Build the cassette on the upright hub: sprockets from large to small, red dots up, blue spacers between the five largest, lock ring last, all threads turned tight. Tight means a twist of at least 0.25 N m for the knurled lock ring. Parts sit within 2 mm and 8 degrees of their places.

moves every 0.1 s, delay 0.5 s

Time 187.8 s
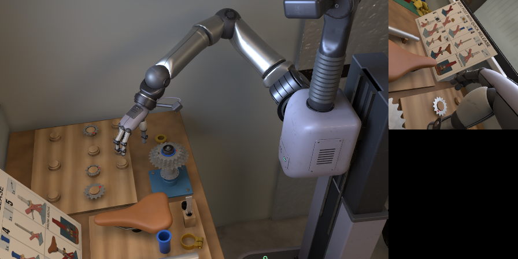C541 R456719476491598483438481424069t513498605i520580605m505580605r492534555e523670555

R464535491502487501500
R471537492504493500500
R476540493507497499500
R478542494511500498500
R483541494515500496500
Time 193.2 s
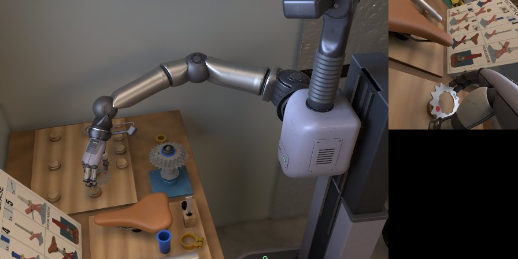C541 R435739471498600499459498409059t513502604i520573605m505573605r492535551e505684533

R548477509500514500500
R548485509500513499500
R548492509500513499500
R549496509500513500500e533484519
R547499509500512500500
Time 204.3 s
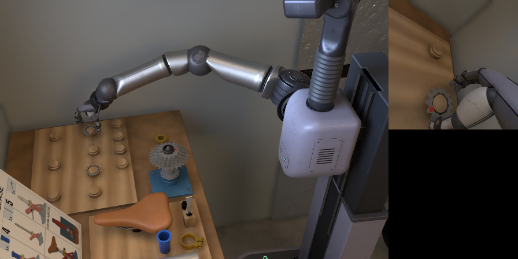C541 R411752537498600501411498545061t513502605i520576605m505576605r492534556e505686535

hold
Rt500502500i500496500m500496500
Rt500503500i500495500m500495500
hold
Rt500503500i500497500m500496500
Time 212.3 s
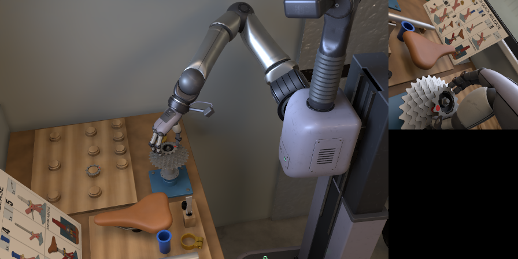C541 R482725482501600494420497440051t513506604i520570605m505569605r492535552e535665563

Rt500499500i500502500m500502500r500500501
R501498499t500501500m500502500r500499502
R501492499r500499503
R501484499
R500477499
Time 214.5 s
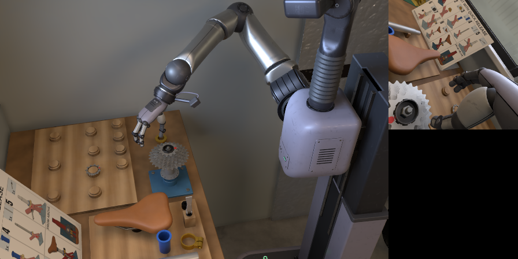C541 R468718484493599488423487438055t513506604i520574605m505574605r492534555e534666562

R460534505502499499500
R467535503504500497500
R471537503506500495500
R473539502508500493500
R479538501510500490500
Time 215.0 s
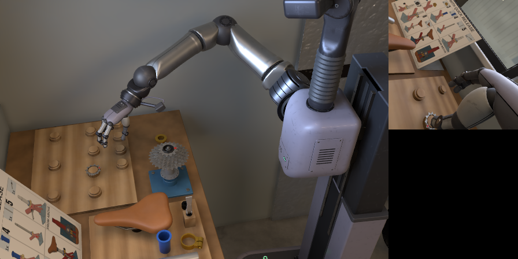C541 R440724488481596481429473435054t513506604i520573605m505572605r492534556e522675557

R487533499511500488500
R495525498509500490500
R499518498
R501510499503500498500
R501505500
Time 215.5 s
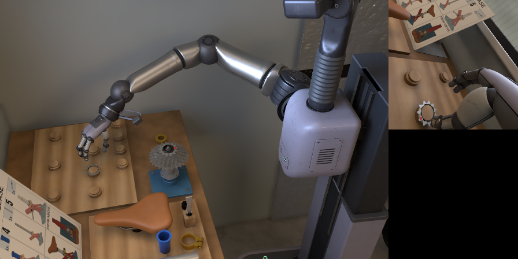C541 R425740490487598487428481433054t513506604i520573605m505572605r492534556e511685546

hold
hold
hold
hold
hold
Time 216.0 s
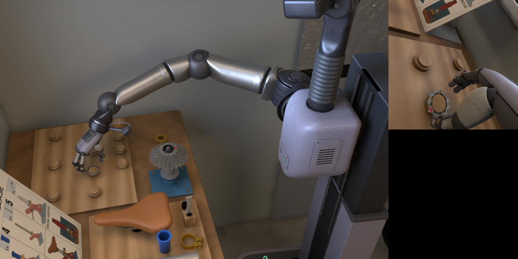C541 R422751490499600498427497432054t513506604i520573605m505572605r492534556e505690535

R501498499
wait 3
R502503499
R502506499
R502510499
R502510499
hold
hold
R501500499
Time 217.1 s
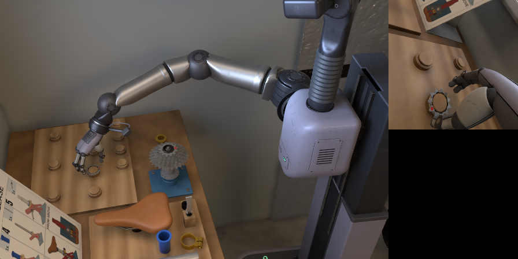C541 R422751490499600498427498432054t513506604i520573605m505572605r492534556e505690535

R501500499t500505500i500497500m500496500
Ri500496500m500495500
Rt500505500i500496500
Rt500504500i500495500m500495500
Rt500501500i500500499m501500500
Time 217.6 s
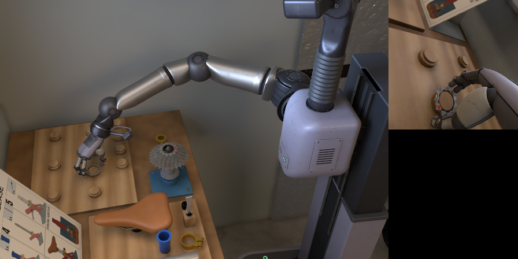C541 R423755490499600498427498432054t513506604i520573605m505572605r492534556e505691535

Rt500503500i500499500m500499500r500500499
R501498499r500500498
R501495499t500504500m500498500
R501492499i500498500m500497500r500500498e502499503
R501489499r500500498
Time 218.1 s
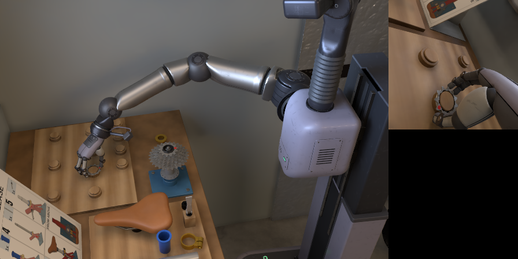C541 R423755490499600498427498432044t513511604i520568605m505567605r492534556e505692535

R501488500
R501486500
R501487499r500501499
R501490499
hold
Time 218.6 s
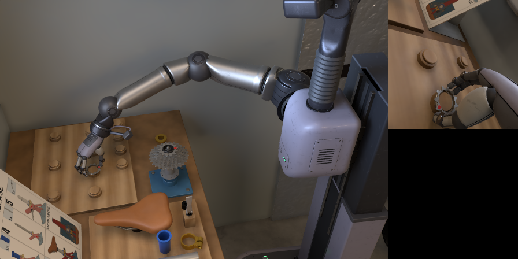C541 R423753490499600498427498432043t513512605i520568605m505568605r492534553e505691535

hold
hold
R513487497500502501500
R526475495500503501500
R538463494500504500500
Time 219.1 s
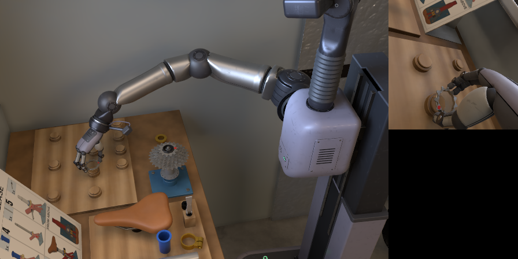C541 R423749490499600498427498432043t513512605i520568605m505567605r492535551e505689536

R544459494500504500500
R546457494500504500500e527463525
R546457493500504500500
R547458493500504499500
R548461492500504499500
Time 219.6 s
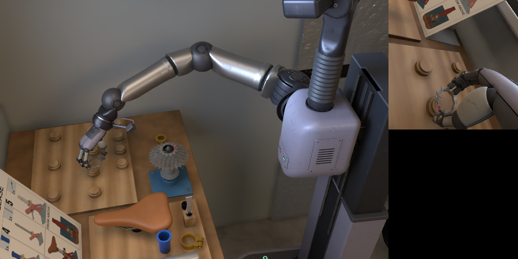C541 R427745489498600498426497433043t513512605i520568605m505567605r492535551e507685539

R550467492500504499500
R551474492501504500500e529481516
R550482492501503500500e527486516
R550489492500503500500
R549494492500503499500
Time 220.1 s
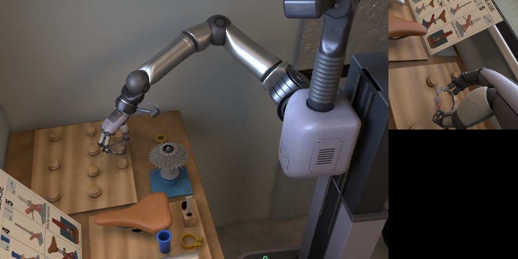C541 R446727487497600498422497438043t513512605i520568605m505567605r492535551e519669549

R548498493500504499500
R542502493
R534505494500502500500
R522509496
R512511498500501499500
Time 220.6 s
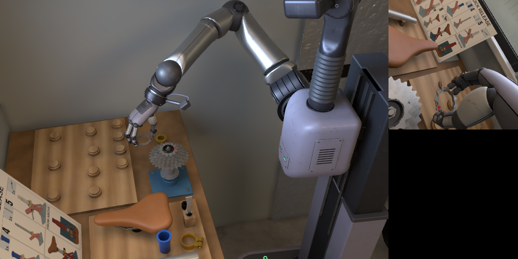C541 R467718484497600499419497442043t513512605i520568605m505567605r492535551e531660556

R506513498
R502512498e495505500
R501509499
hold
hold
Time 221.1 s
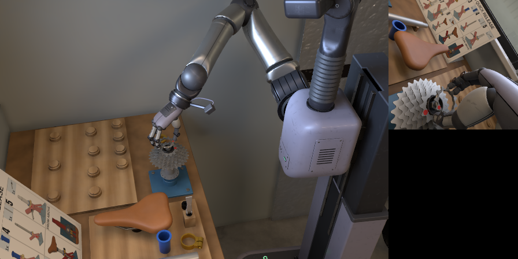C541 R482720482497600499417497445043t513512605i520568605m505567605r492535551e537658560

hold
hold
hold
hold
R500500499
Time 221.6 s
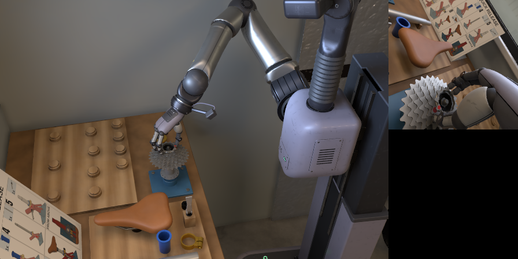C541 R483724482498600499416498445043t513512605i520568605m505567605r492535551e536659560

hold
hold
R499500499501500500500
hold
R499501499
R500502499
hold
R500501499
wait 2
R501500499
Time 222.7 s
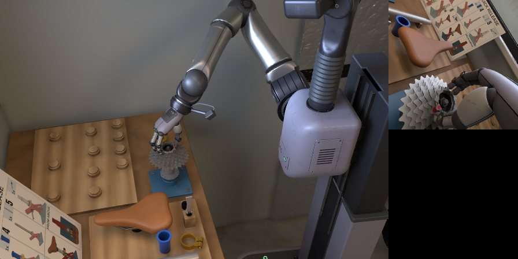C541 R482724482498600499416498445043t513512605i520568605m505567605r492535551e536659559

hold
hold
R500501500
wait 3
R500501499t501503500i500499500
Rt500501500i500499500m500499500
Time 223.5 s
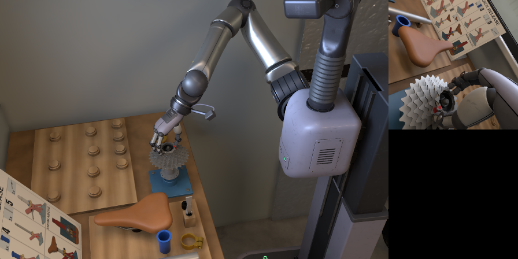C541 R482724482498600499416498445043t513512605i520568605m505567605r492535551e536659559

Rt500499500i500501500m500501500
Rt500498500i500503500m500502500
Rt500496500i500504500m500504500
hold
Rt500496500
Rt500497500
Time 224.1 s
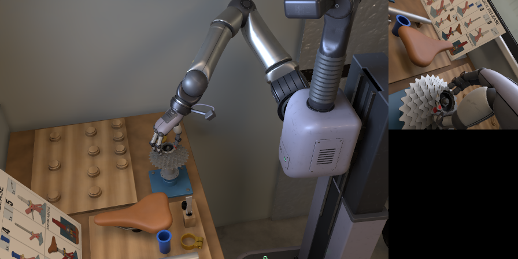C541 R482725482498600499416498445043t513512605i520568605m505567605r492535551e536659559

R500498499t500498500
R500492499
R500485499
R501479499t500501500r500499502
R501477498r500499503
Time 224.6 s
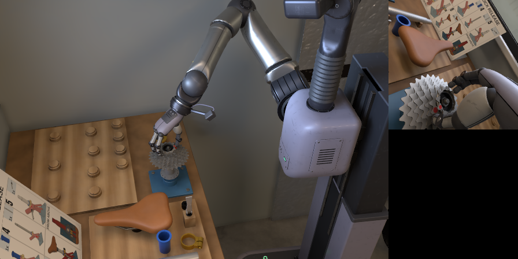C541 R482725482498600500416498445051t513508605i520571605m505571605r492535551e536659559

R501483498r500499503
Rr500500502
R500497499
Rr500500501
hold
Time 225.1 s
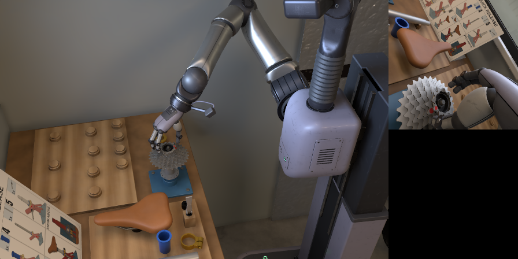C541 R482721482498600499416498445052t513507605i520571605m505571605r492535552e537658559

hold
Rt504502500i500503500
Rt525516499i500513498m500509501r500499506
Rt543536489i501533489m500528499r498507528
Rt543554474i502541481m499546489r495541545
Rt519562462i502534479m498543484r492578528
Rt495550466r493578503
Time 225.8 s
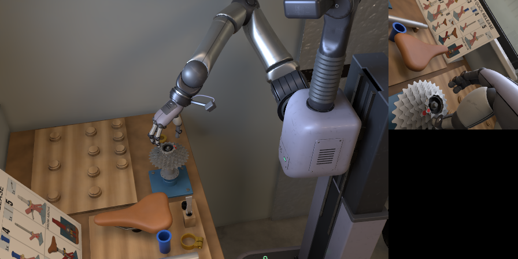C541 R482717482498600499416498445052t513507605i520571605m505572605r492534555e538657559

Rt486530480i500509491m499510492r499551485
Rt493509493i499500500m500501498r501515492
Rt496496504i495483515m500483510r502497502
Rt493483510i492456525m500444512r502463514
Rt484472510i493432521m501419486r505428496
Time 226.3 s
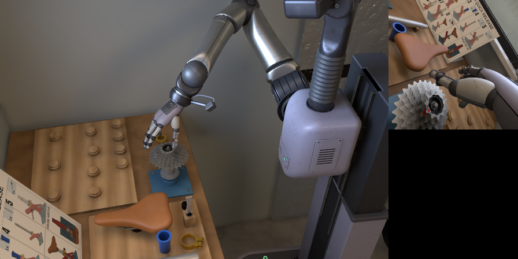C541 R482717482498600499416498445038t563566577i522615587m504618595r485585602e538657559

Rt474463501i496439509m502432465r506427467
Rt475467494i499462500m502465462r504454455
hold
Rt491491497i500496499m500498493
Rt497497499i500497499m500500495
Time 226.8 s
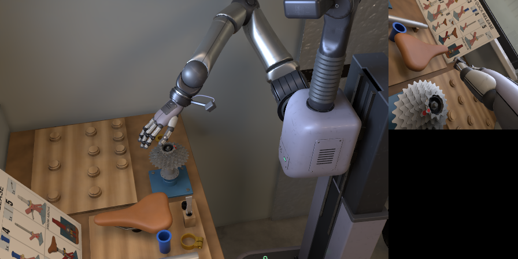C541 R482717482498600499416498445004t547575572i516594602m503589605r486595599e538657559

R497501498499504502500t498498499i501496499
R492503496498510505500
R487506495497517507500
R485508494496520508500e489491485
R486510494496517507500i500499500
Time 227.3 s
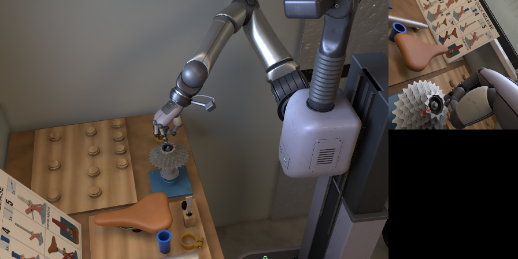C541 R482717482498600499416498445000t519539569i514544606m505536565r491534556e538657559

R491513495497511505500
R496513497498506503500
R500511499
R502507500
R503504500
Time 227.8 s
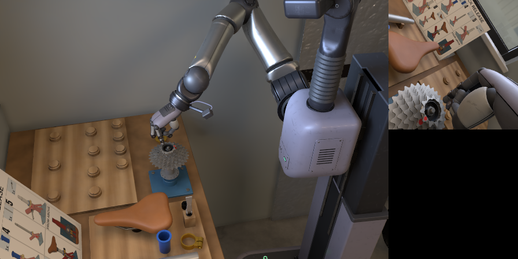C541 R478719481492600497409491459000t518537568i515541605m505537562r491534556e536654556

R503502500
R503500500
R504500500
R504500501
hold
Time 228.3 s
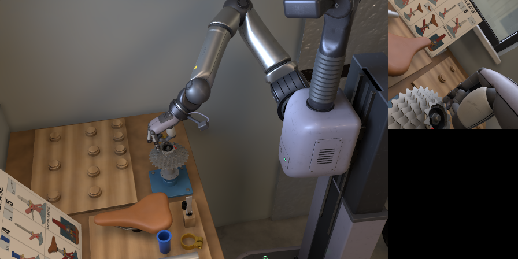C541 R476724480487599495406486469000t518537568i515540605m505537562r491534556e533655554

R500500499
R498500498i500497499
R497500498
R498497498i500497499
R499491498
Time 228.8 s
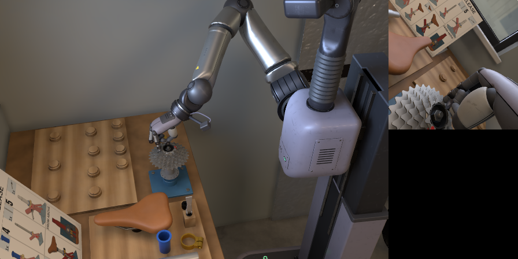C541 R477724480487599495406486469000t518537568i514542605m505537562r491534556e533655554

R503486499
R507482501i500501500
R513482504
R517484505e516503514
R517488505i500500501e512507514
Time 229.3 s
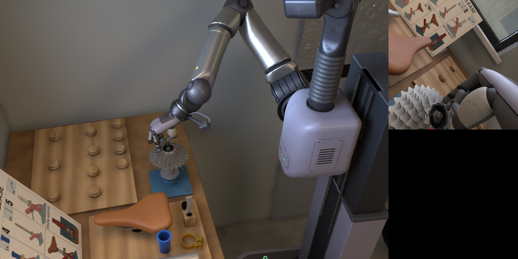C541 R476724480487599495406486469000t518537568i514540605m505537562r491534556e533655554

hold
hold
hold
Ri500501500
hold
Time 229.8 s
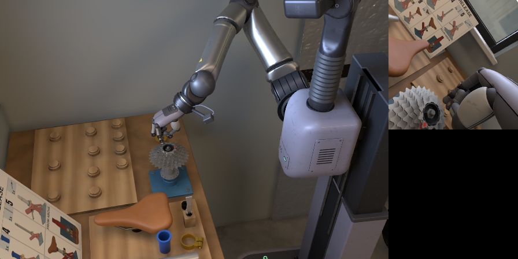C541 R480718482487599495406486469000t518537568i515540604m505537562r491534556e538654557

hold
Rt500500507i499509503m500500504
Rt498494524i498525505m499504519
Rt496474536i501540503m499523537
Rt496458530i503542498m500544538
Rt497458515i505528497m501544525
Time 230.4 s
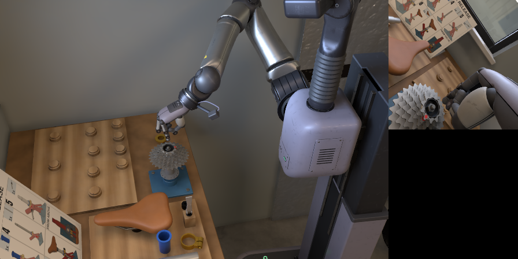C541 R482716482487599495406486469000t518537568i515538604m505537562r491534556e539655559

Rt499475502i504515497m501534508
Rt499488498i503508498m501518501
Rm500508499
hold
B499500500
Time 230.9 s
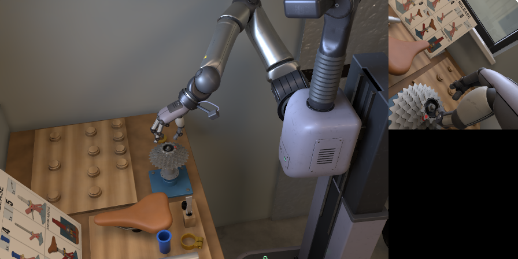C541 R482716482487599495406486469050t514509605i516578607m504564603r491534556e539655559

Rt500499500 B491499500
B476498499
B460497499
B452496499
B452496499
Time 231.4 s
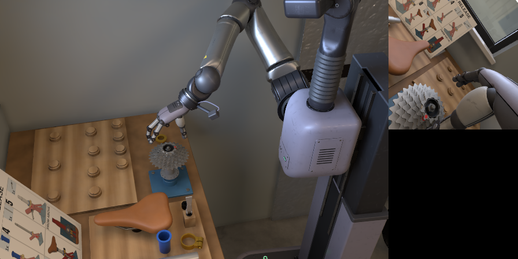C541 R482716482487599495406486469081t513490603i519589604m505589605r491534556e539655559

B461497499
B476498499
hold
hold
hold
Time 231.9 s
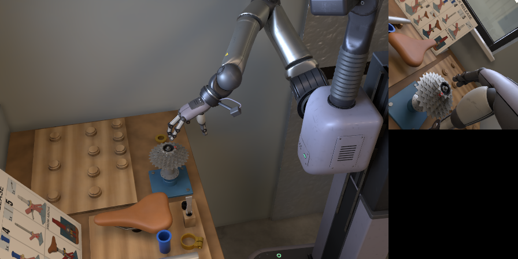C541 R502715487486599495406485469081t513489603i520589604m505589605r491534556e559655563

hold
hold
hold
hold
R500500499
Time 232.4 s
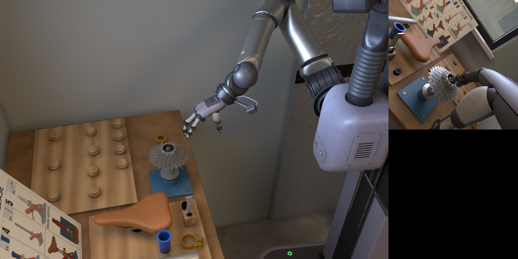C541 R507716488487599495406486469081t513489603i520589604m505589605r491534556e565655564

hold
hold
R492500509499493501500t500509501i500490501m500492500
R484501519498485502500t500513501i500485501m500488500e509533528
R478502527497480503500t500513501i500486501m500488500e512548536
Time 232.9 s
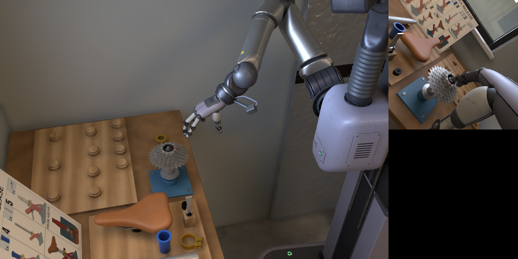C541 R507716488487599495406486469081t513489603i520589604m505589605r491534556e565655564

R476503530497478503500i500490500m500488500
R476503530497478503500i500495500m500495500
R476502529497477504500t500503498m500495500
R476502529497477504500t500498500i500498500
R475502530497477504500t500501500i500497500m500496500r500500498
R475502530497478504500t500501500i501500500m501500500r500500499
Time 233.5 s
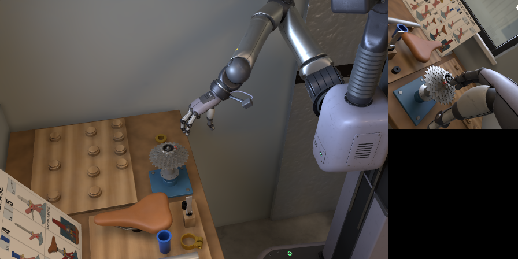C541 R502716494486599491412483455062t513502606i519575605m505578605r491534556e568668574

R475503530497478504500t500505500i500499500m500499500r500500499
R475505530497477504500r500500498
R474508530497477504500t500499500i500501500r500500501
R473515531498477504500t500502500i500499500m500498500r501500500
R473523531499478503500t500500499i500501500m501500500r500500502
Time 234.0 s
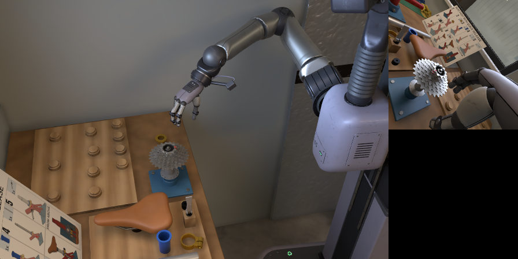C541 R493718506486597482430478432054t513504605i519570605m505571605r491534555e570678579

R477531526501482502500t500501500m500501500
R482537520503487501500m500501500
R487541514505493500500
R491543510507497499500
R493545507510499497500
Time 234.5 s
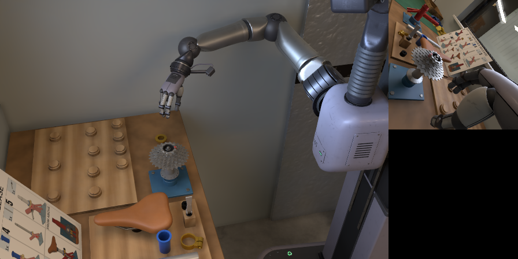C541 R482721519489596474456472415051t513507605i520570605m505570605r492534555e564682577

R495545505513500496500
R496539502516500495500
R498532499517501495500
R499523498513500497500
R500517499508500498500
